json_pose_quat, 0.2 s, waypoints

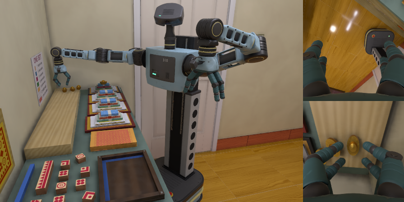R 430 -655 62, -6 3 -100, 88 -47 -7, 35, tips 19 -26 131, 19 25 130, -19 25 130, -19 -25 130. L 367 434 236, 0 0 -100, 0 -100 0, 112, tips 19 66 131, 19 -66 131, -19 -66 131, -19 66 131. Base. Camera 1035 827 472, -67 -66 -34, -71 71 1
{"right": {"position": [0.430, -0.655, 0.062], "rotation": [0.030, -0.856, -0.516, 0.018], "gripper": 0.035, "thumb": [0.019, -0.026, 0.131], "index": [0.019, 0.025, 0.130], "middle": [-0.019, 0.025, 0.130], "ring": [-0.019, -0.025, 0.130]}, "left": {"position": [0.367, 0.434, 0.236], "rotation": [0.001, 1.000, 0.000, -0.001], "gripper": 0.112, "thumb": [0.019, 0.066, 0.131], "index": [0.019, -0.066, 0.131], "middle": [-0.019, -0.066, 0.131], "ring": [-0.019, 0.066, 0.131]}, "base": [0.000, 0.000, 0.000]}

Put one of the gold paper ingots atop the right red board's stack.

{"right": {"position": [0.431, -0.656, 0.036], "rotation": [0.031, -0.858, -0.512, 0.018], "gripper": 0.031, "thumb": [0.019, -0.025, 0.131], "index": [0.019, 0.024, 0.131], "middle": [-0.019, 0.024, 0.130], "ring": [-0.019, -0.023, 0.131]}}
